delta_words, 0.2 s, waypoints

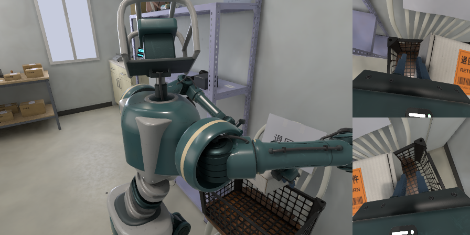R 444 609 708, 49 85 21, 42 -2 -91, 26. L 324 605 953, 49 84 24, 44 0 -90, 26. Base. Camera 1406, -1 40 92, 100 3 0

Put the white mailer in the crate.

R right 23 down 15 away 15 tipaway 1 ccw 9 open 4 L left 2 down 16 near 19 ccw 7 open 4 B500500500
